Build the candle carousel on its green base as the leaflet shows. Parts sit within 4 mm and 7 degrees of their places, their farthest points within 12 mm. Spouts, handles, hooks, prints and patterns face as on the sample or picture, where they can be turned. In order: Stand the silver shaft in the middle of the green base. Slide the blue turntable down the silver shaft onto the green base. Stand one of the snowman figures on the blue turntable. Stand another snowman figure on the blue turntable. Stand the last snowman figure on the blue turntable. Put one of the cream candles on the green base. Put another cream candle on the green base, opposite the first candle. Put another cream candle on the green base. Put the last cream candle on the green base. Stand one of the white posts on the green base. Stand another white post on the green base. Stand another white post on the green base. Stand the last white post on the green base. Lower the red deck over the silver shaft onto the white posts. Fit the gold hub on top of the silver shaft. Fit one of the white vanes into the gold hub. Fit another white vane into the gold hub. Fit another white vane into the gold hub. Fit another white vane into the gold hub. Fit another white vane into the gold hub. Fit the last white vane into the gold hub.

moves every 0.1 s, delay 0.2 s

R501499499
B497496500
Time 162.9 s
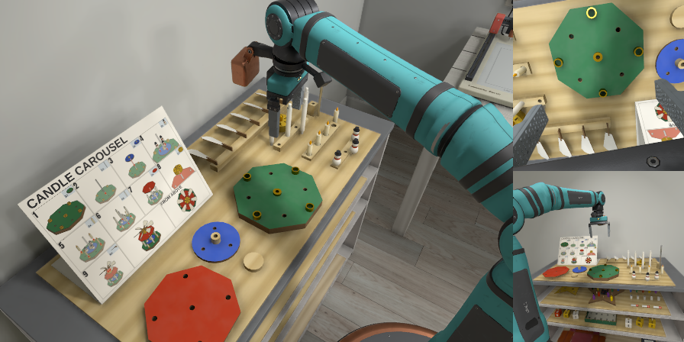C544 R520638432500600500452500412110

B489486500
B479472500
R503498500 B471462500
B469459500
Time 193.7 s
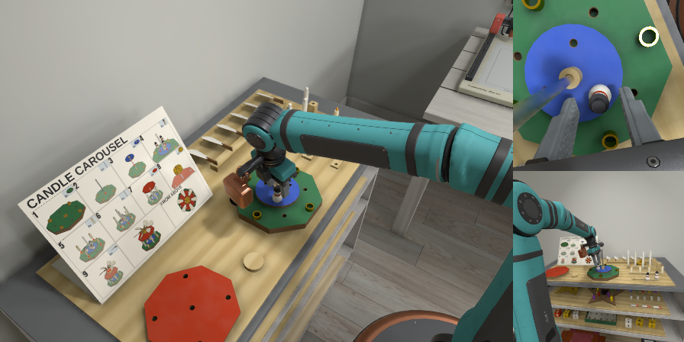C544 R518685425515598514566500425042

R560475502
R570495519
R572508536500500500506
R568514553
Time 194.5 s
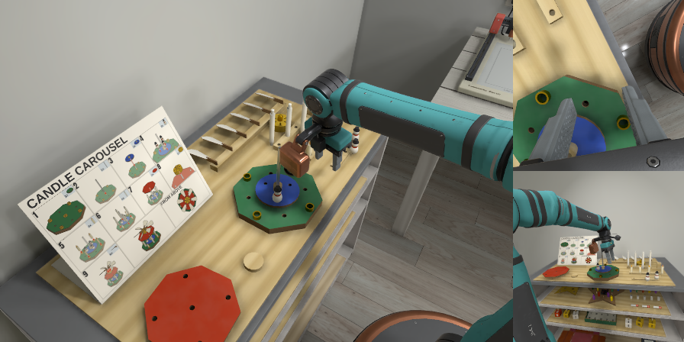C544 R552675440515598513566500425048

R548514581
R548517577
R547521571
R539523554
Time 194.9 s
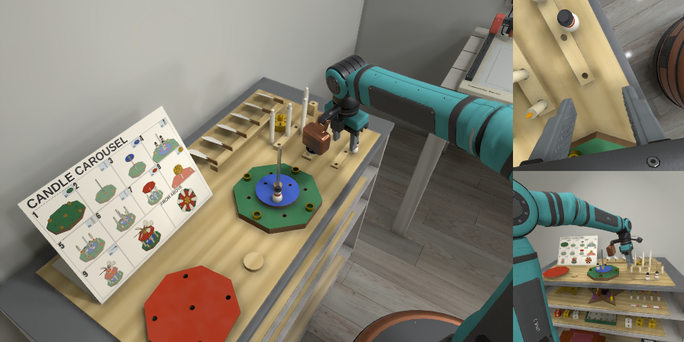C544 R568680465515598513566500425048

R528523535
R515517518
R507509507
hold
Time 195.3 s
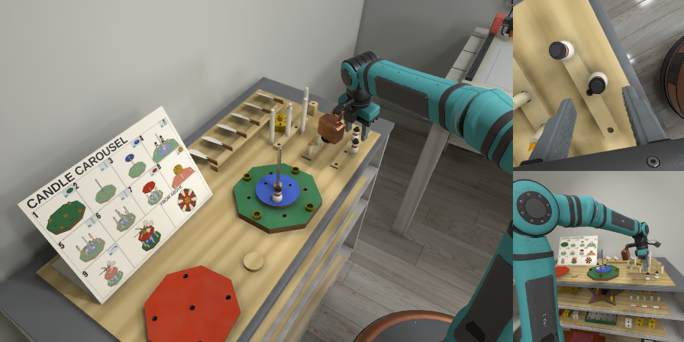C544 R580687481515598513566500425048

R501500500
hold
hold
R500504499
R500511499
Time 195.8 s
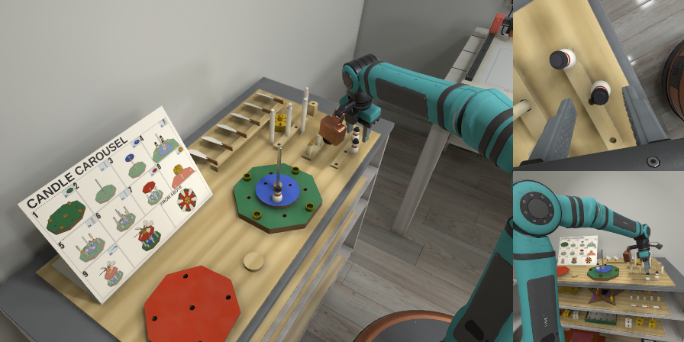C544 R581689483515598514566500425048

R500524499
R501534499
R501536499
R501531499
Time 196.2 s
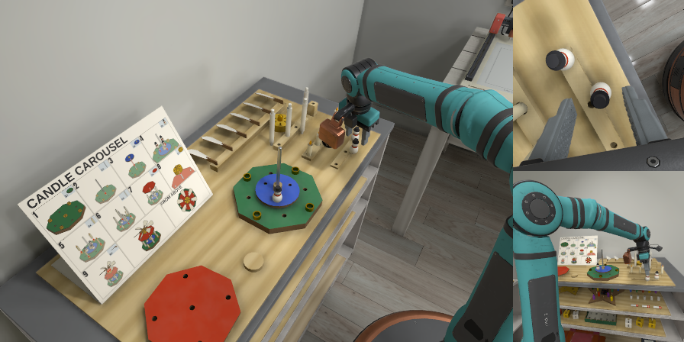C544 R581694483515598514566500425048

R500521499
R500511499
hold
R500500498500500500460
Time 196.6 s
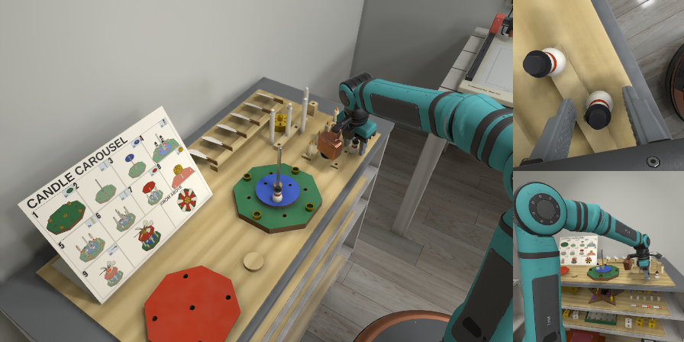C544 R581703483515598514566500425048

R500499499500500500460
R500499499500500500464
hold
R500497499
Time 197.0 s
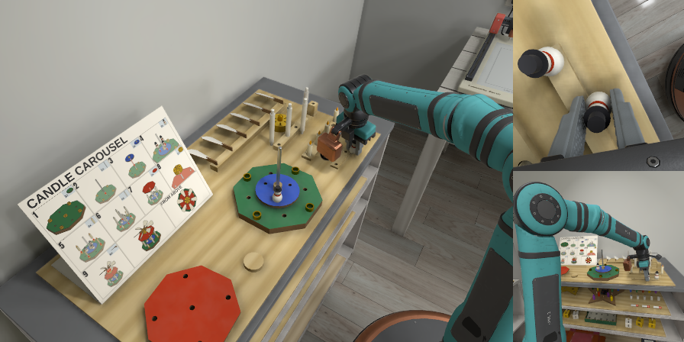C544 R581704483515598514566500425024

R500491498500501500500
R497483496500503500500
R488476490500511500500
R476473483501521500500
R462475476500532500500
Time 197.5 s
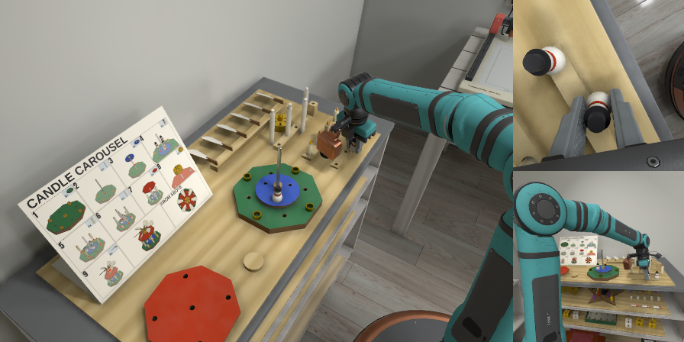C544 R580701482516598513565500424024

R452479470500539500500
R446484467500542500500
R443487466500544500500
R441489466500544500500
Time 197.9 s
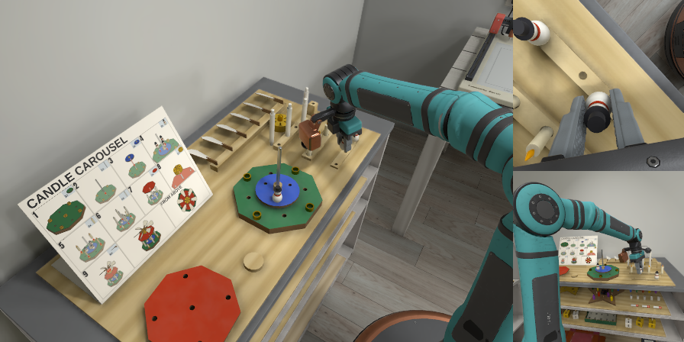C544 R569694476519598508536500407024

R440491465500545500500
R439493464500544501500
R439494464500544501500
R439495463500544501500
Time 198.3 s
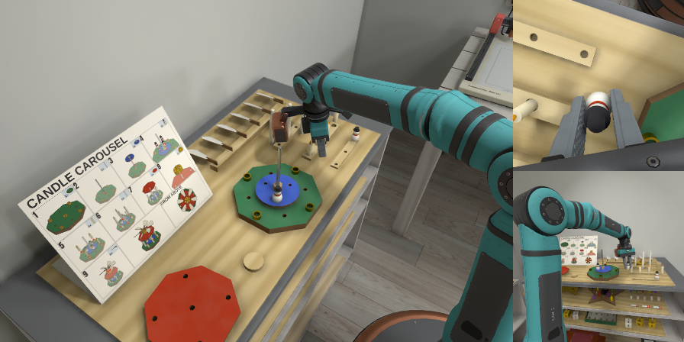C544 R550691465521598498489500401024

R439495462500544501500
R439496460500544501500
R440498460500544501500
R446500461499540500500
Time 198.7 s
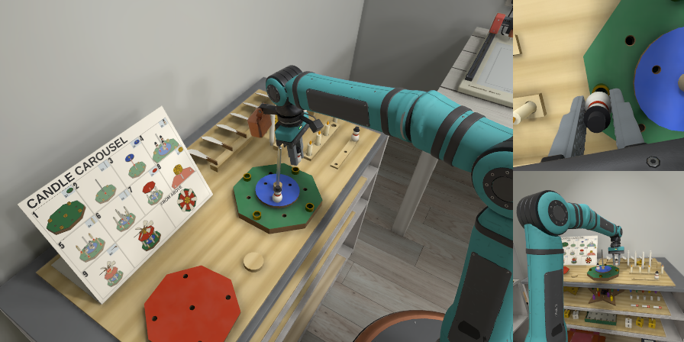C544 R530690454517598489444501417024

R454503465499535500500
R468507474499525501500
R481511484500515501500
hold
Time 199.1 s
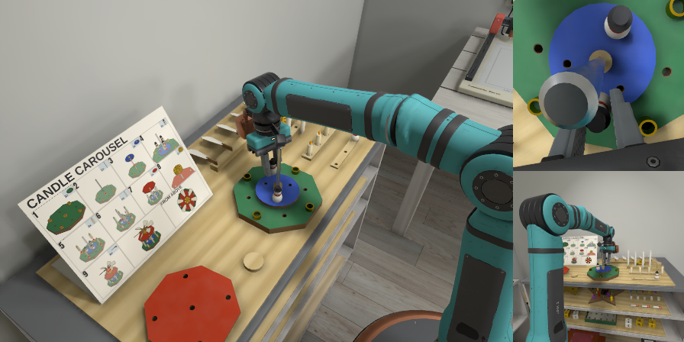C544 R514690442512598482415501448024

R498506497
hold
R500500499
hold
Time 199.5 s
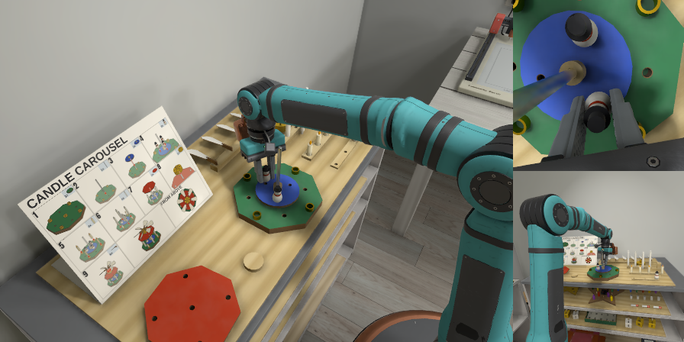C544 R510693440509598481410500456024

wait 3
R501501499
R501503499
R501505499
R500506499
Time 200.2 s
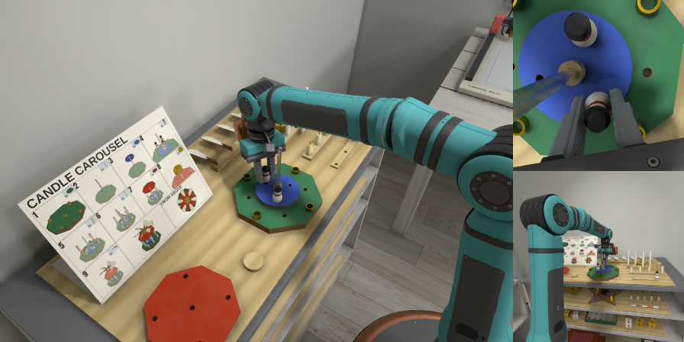C544 R510694440509598481410500455024

R500506499
R500505499
hold
hold
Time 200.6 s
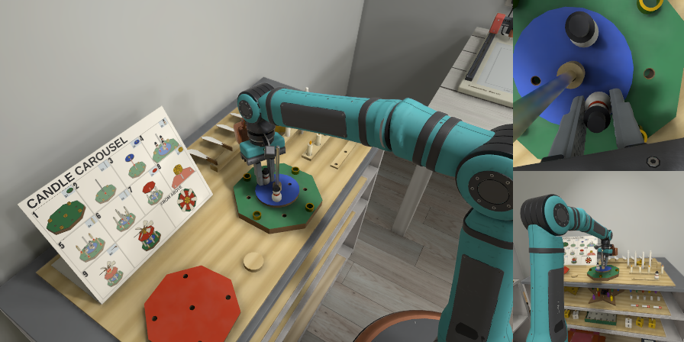C544 R510696440509598481410500455024

hold
R501499499
R501499499500500500518
hold
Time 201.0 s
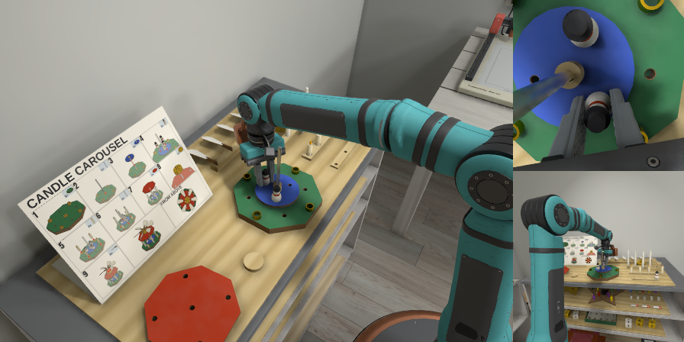C544 R510697440509598481410500455024

hold
hold
hold
R500491499
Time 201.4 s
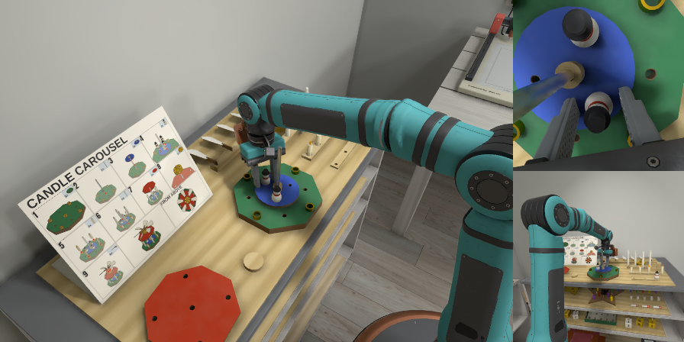C544 R510697440509598481410500455042

R500481499
R501467499
R503455500500501500500
R513454508500506500500
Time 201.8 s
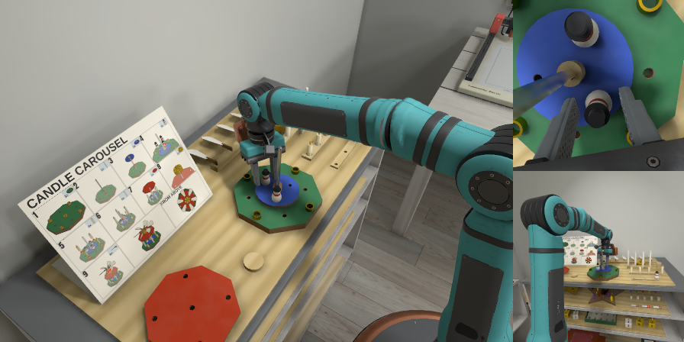C544 R510694440509598481410500455042

R527459519500511500500
R544473533500518500500
R557485544500523500500
R565496550500527500500
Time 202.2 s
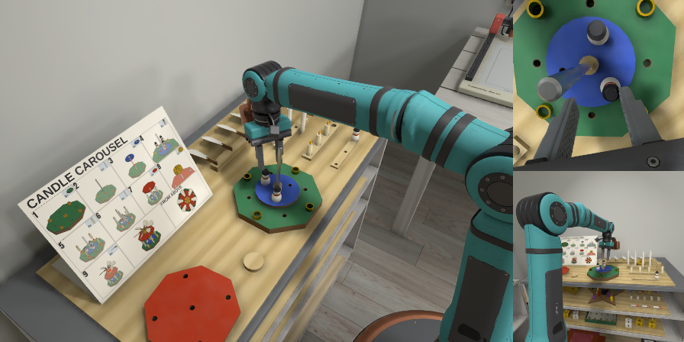C544 R515681443508598481408500462042

R568503553500528500506
R569507554501529500500
R569509554501528499500
R569511554501528499500
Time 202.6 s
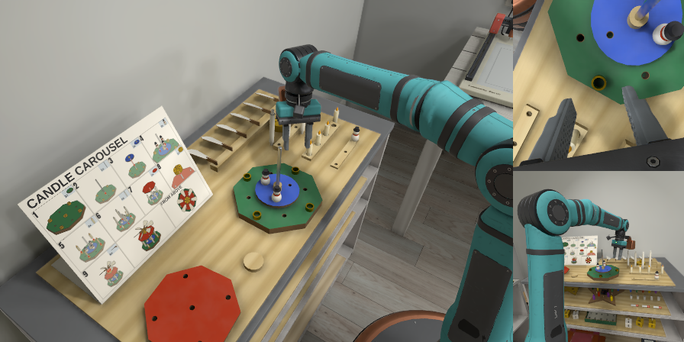C544 R534679459501598479401499489048

R570511554500528499500
R570512554500528499500
R570511554500528499500
R568510551501527499500
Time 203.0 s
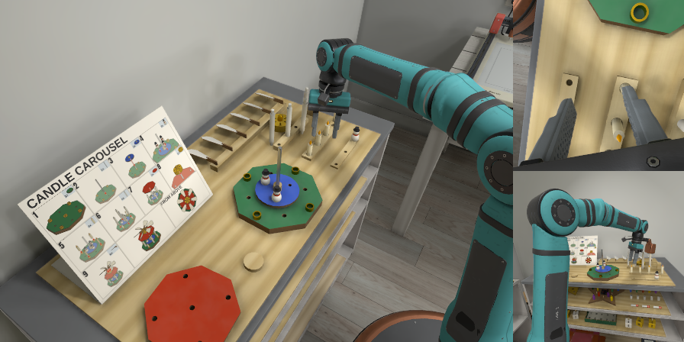C544 R556683476495598479402500520048

R565509547501526499500
R552509537501520500500
R536511525501514500500
R519510513
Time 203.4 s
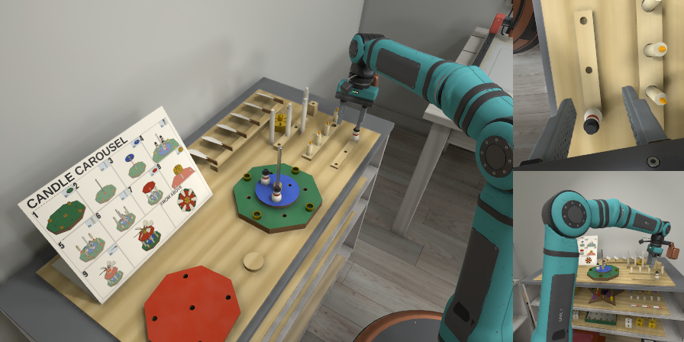C544 R577686492490598481412500548048

hold
hold
hold
hold
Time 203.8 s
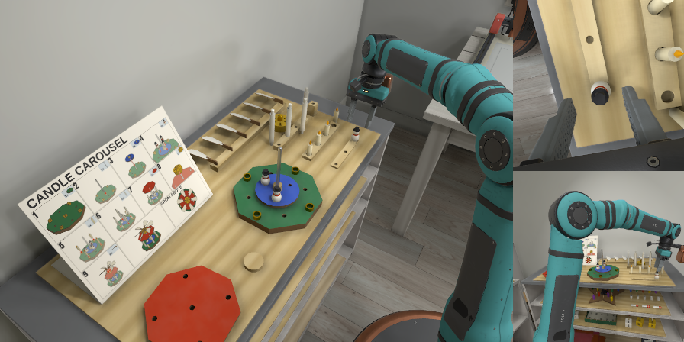C544 R584689497488598483417499555048

R501504499
R500511499
R500524499
R500534500
R500536500
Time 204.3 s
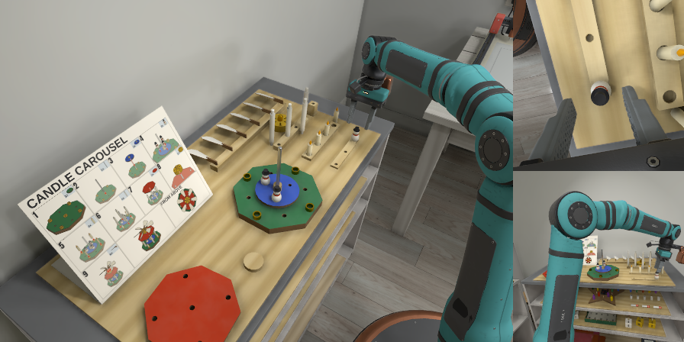C544 R584691497488598483417499555048

R500532499
R500520499
R501510498
R501503499
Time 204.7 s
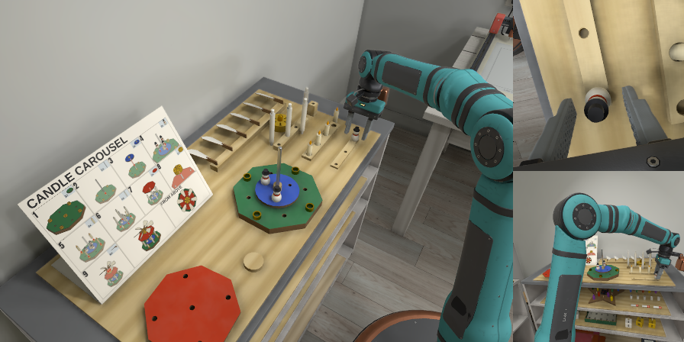C544 R584702497488598483417500555048

R501500499500500500460
R500499499500500500460
R500499499500500500460
R500498499500500500474
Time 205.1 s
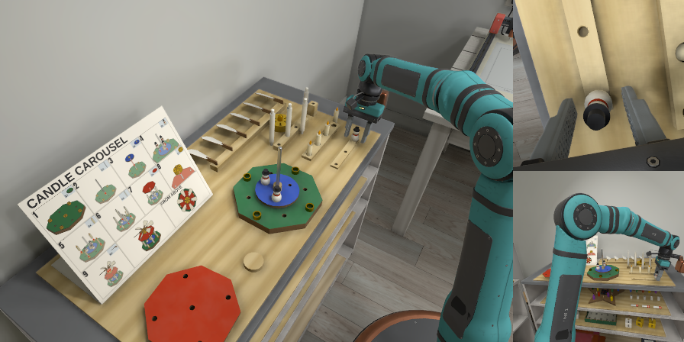C544 R584704497488598483417500555036

R500497499
R500491499
R499483497500501500500
R491476489500506500500
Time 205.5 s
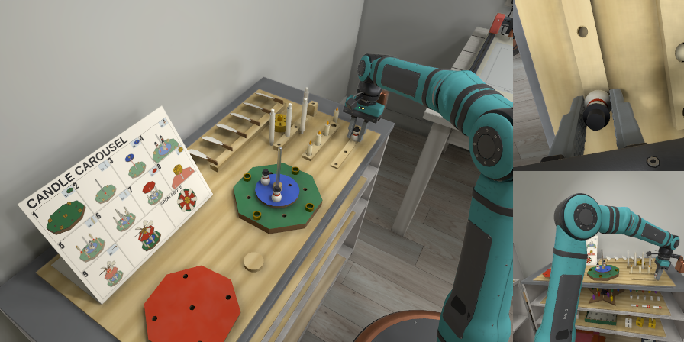C544 R584704497488598483417500555024

R481473478500511500500
R467475464500518500500
R455480452500524500500
R448485444500528500500
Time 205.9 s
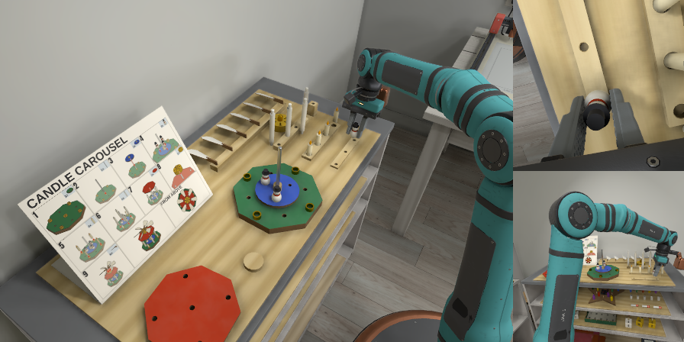C544 R580697494487598483421500561024

R445490440500530500500
R444493439500531501500
R444495439500531501500
R444496439500531501500
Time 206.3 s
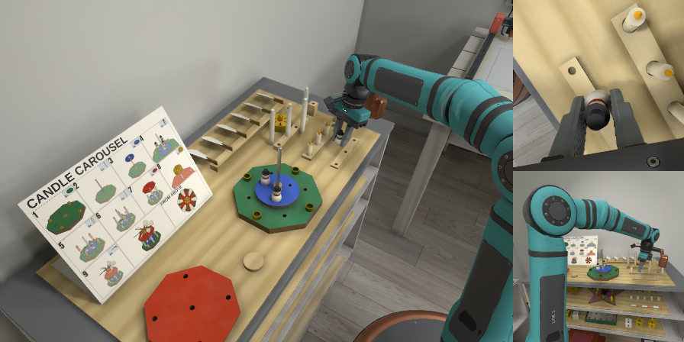C544 R564693477484598488442500582024

R443496440500530501500
R443495440500530501500
R443494441500529501500
R448495446499527500500
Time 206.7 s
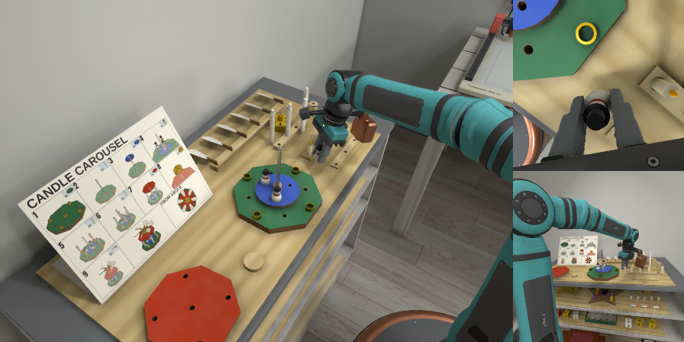C544 R546692459480598495472500596024

R454496453499523501500
R468503467499516501500
R481507480500509501500
R492508491
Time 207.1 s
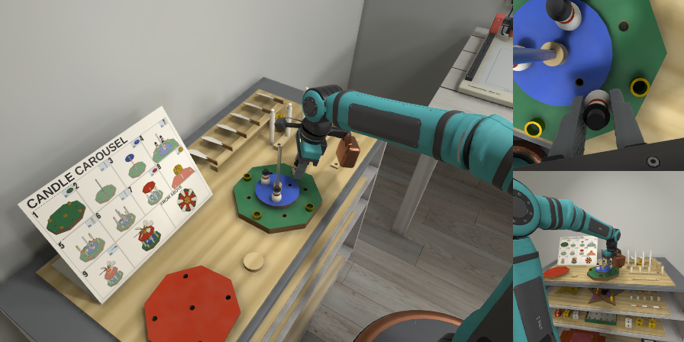C544 R530691442480598500501500600024

R497505497
hold
hold
hold
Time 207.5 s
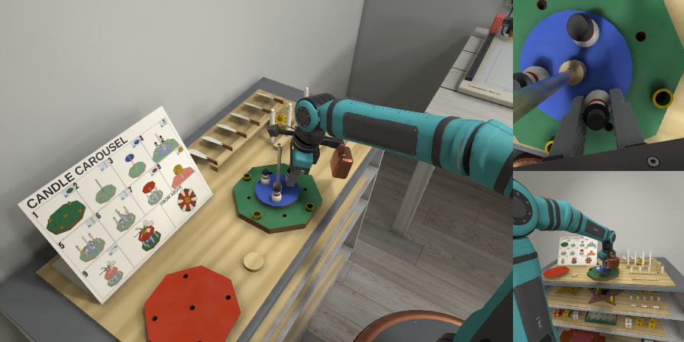C544 R527693439479598501506500600024

R501500499
R501501499
R501503499
R501505499
R501506499
R501506499
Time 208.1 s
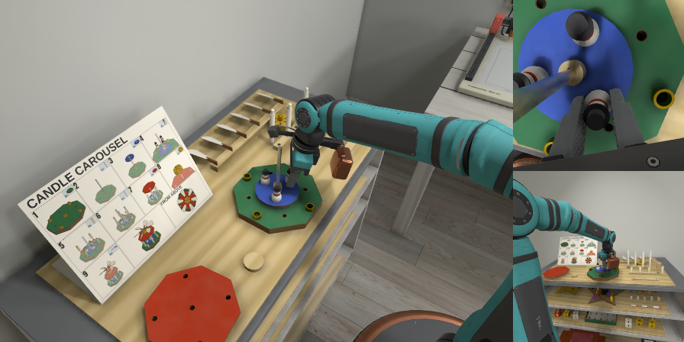C544 R527694439479598501506500600024

hold
hold
hold
hold
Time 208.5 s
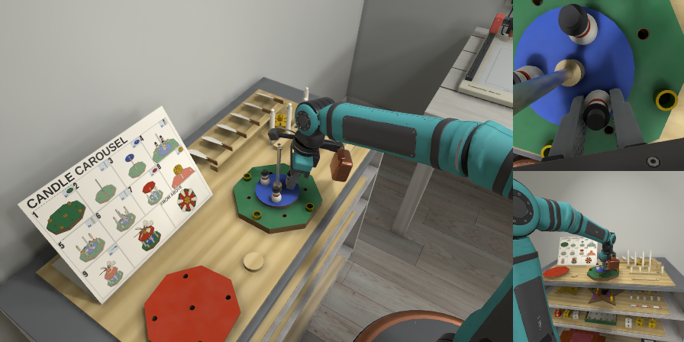C544 R527696439479598502506500600024

hold
hold
hold
hold
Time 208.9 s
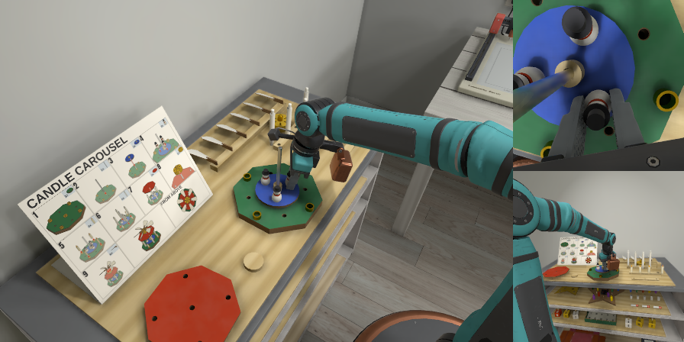C544 R527696439479598501506500600024

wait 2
R500498500
R500498501500500500518
hold
R500499500
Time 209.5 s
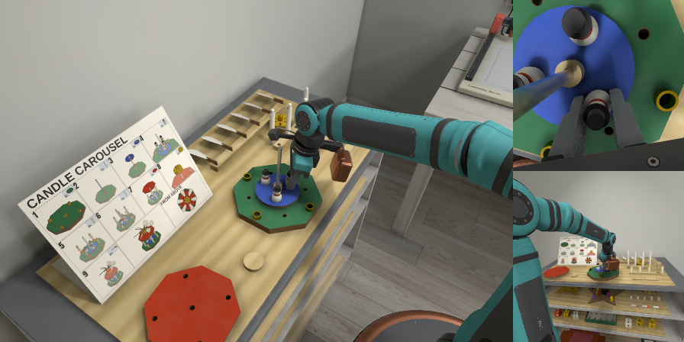C544 R527696439479598501506500600024

hold
R500497499
R500491499
R500482499
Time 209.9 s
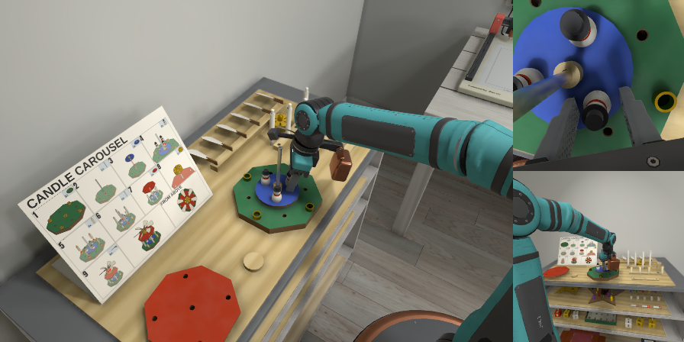C544 R527696439479598501506500600042

R501469499
R502459501
R506460509500499499500
R511467521500497497500
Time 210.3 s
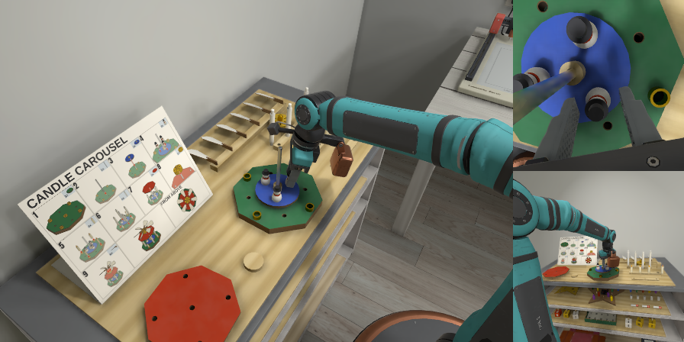C544 R527691439479598501506500600042

R519479540500493494500
R526489556500490492496
R532497568500487490500
R534503573501486488500
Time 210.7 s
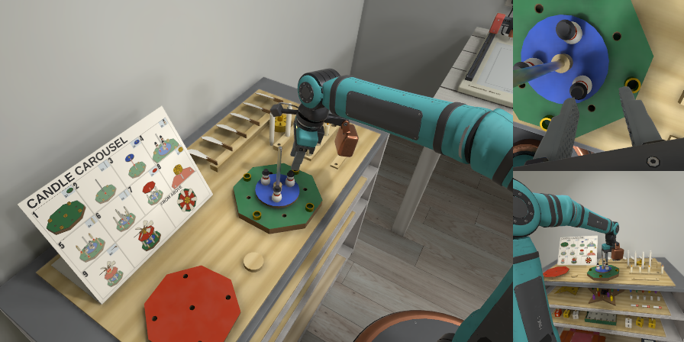C544 R530681447483598501502500600042

R533508570501486488500
R530513563502487489500
R522516546502491492500
R514516528501494495500
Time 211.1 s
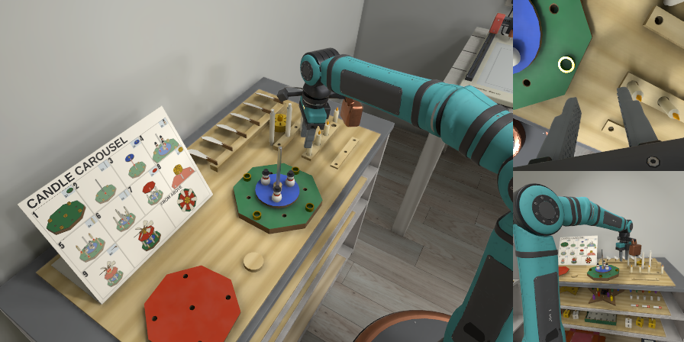C544 R540682469494600499487500599038

R506511513
R503506504501499499500
hold
hold
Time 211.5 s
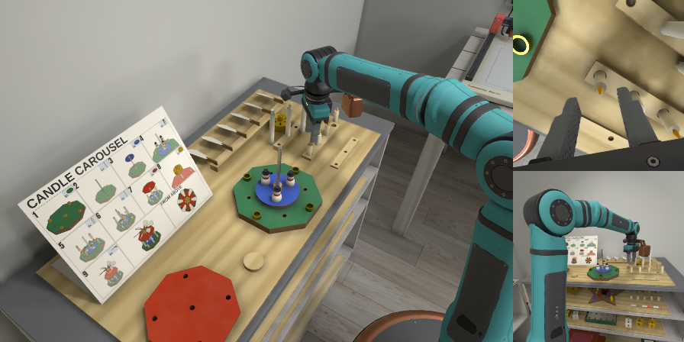C544 R545687479500600499480501598038

hold
hold
R500509499
R500521499
R500534499
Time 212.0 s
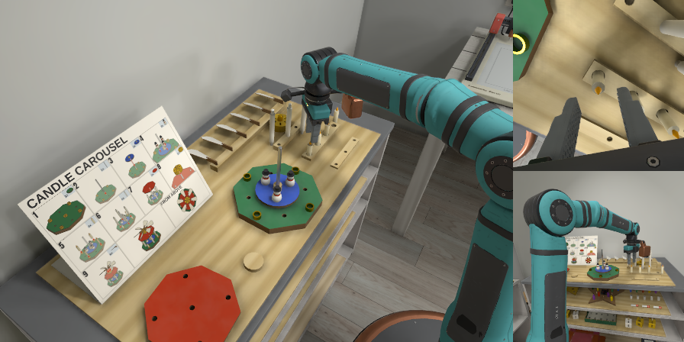C544 R545687479500600500480500598038

R500539499
R500530499
R501518499
hold
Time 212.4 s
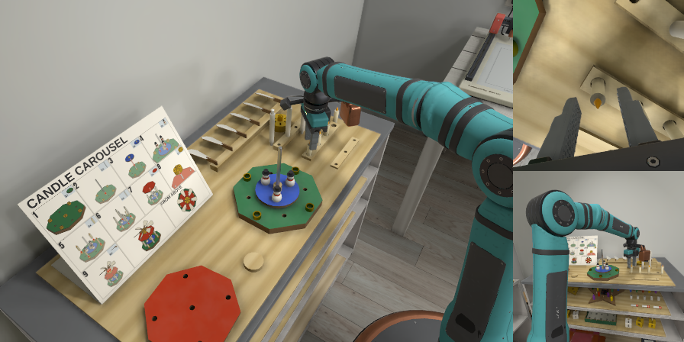C544 R545696479500600500480500598038

R501501498500500500462
hold
hold
hold
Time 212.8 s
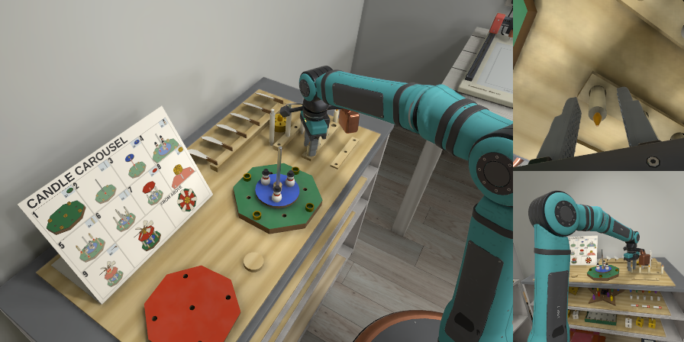C544 R545701479500600500480500598038

R500497499
R500490499
R498480498
R488468492
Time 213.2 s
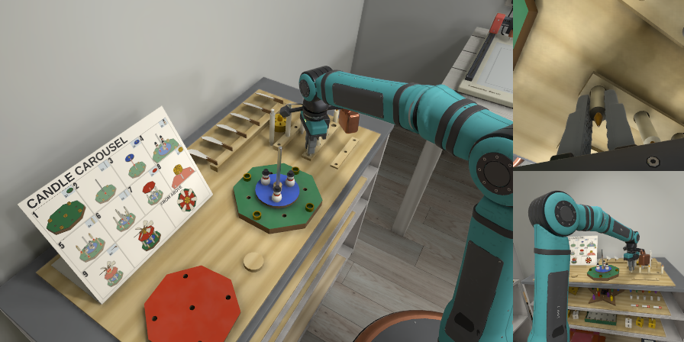C544 R545700479500600500480500598014

R476458485500499500500
R462450474500497500500
R452445464500495500500
R448443454500494501500
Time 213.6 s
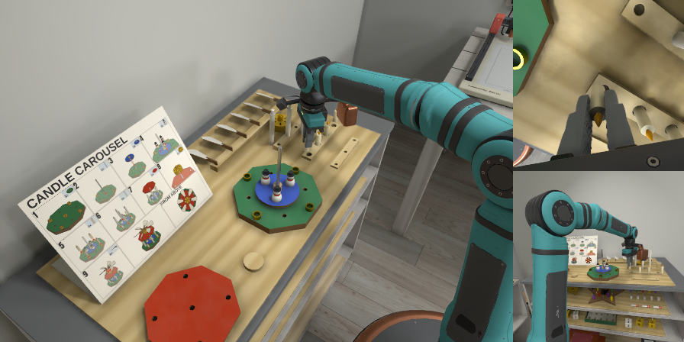C544 R541691477500600500480500598014

R447444448500494501500
R449447442500493501500
R451450437499492500500
R455456430499491500500
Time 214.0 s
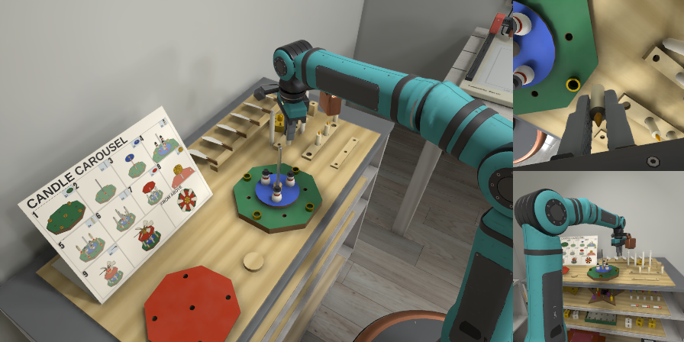C544 R525674463500600501474500597014

R459465425499491500500
R466481420500491501500
R473499418500491501500
R482526425499492501500
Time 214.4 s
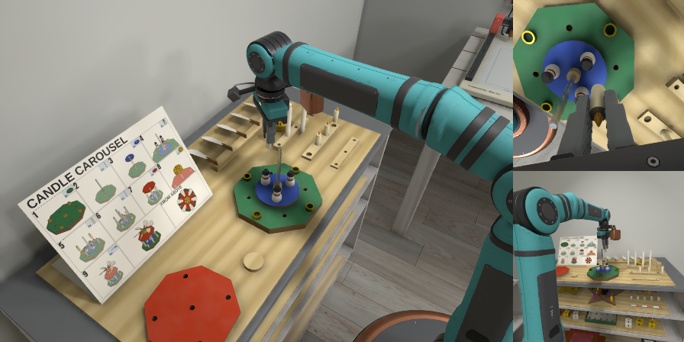C544 R510661442501600500465500594014

R490548436499493501500
R497567454499495500500
R500573469
R502565483
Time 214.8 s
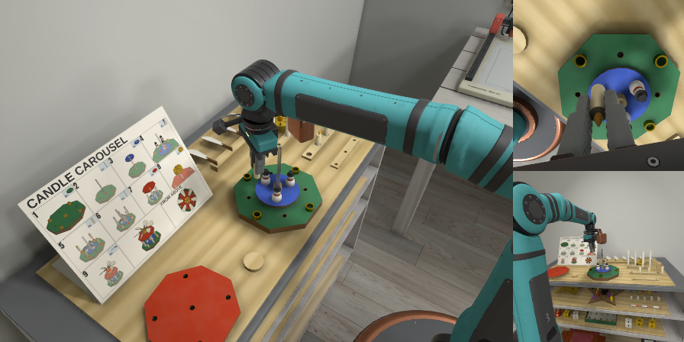C544 R504668420500600501458500591014

R502550492
R502530496
hold
hold
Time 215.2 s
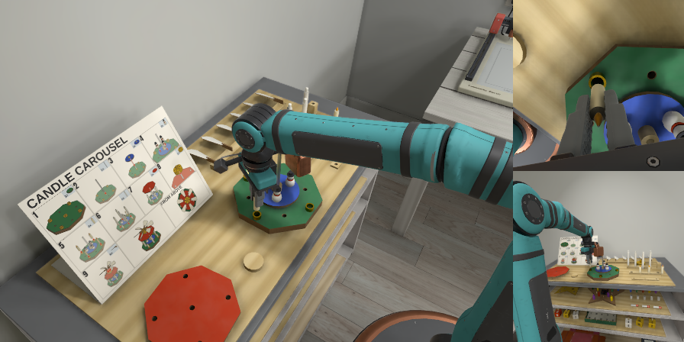C544 R504689414500600500456500590014

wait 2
R500499500
R500500500
R501502500
R501504500
